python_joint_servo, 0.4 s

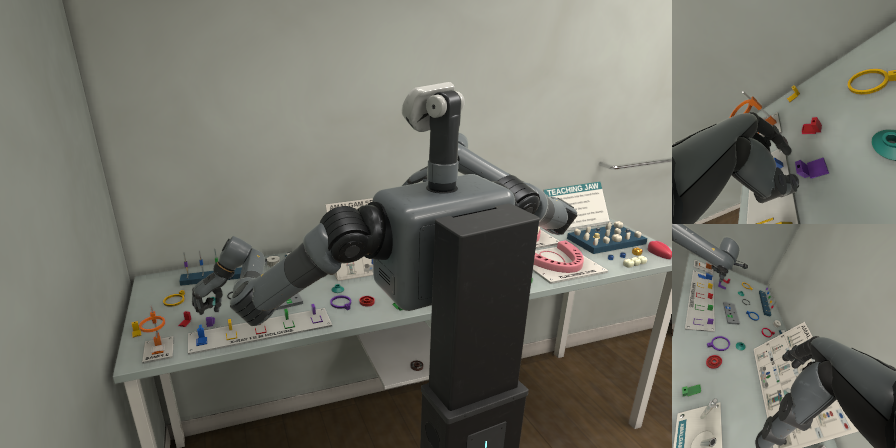R joints 18 61 -3 137 73 -84 13, 481 -201 1169, 0 0 -100, 77 64 0, 96, tips 17 -13 122, 29 106 123, 6 107 125, -18 107 121. L joints 20 47 -26 80 16 -95 110, 554 506 913, 2 1 -100, 6 -100 -1, 16, tips 17 -24 123, 26 -69 125, 6 -44 75, -13 -40 66. Torso joints 767. Base. Camera -822 576 1754, 86 -32 -40, -37 -93 -4
right.servo_j([0.320, 1.063, -0.054, 2.384, 1.268, -1.471, 0.234])
right.gripper.move(0.096)
right.move_thumb(0.017, -0.013, 0.122)
right.move_index(0.029, 0.106, 0.123)
right.move_middle(0.006, 0.107, 0.125)
right.move_ring(-0.018, 0.107, 0.121)
left.servo_j([0.351, 0.824, -0.448, 1.401, 0.276, -1.653, 1.912])
left.gripper.move(0.016)
left.move_thumb(0.017, -0.024, 0.123)
left.move_index(0.026, -0.069, 0.125)
left.move_middle(0.006, -0.044, 0.075)
left.move_ring(-0.013, -0.040, 0.066)
torso.move(0.767)
base.move(0.000, 0.000, 0.000)

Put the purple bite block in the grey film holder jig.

right.servo_j([0.319, 1.063, -0.053, 2.385, 1.268, -1.471, 0.235])
right.move_index(0.029, 0.106, 0.124)
left.servo_j([0.376, 0.815, -0.463, 1.375, 0.279, -1.658, 1.893])
left.move_index(0.025, -0.069, 0.125)
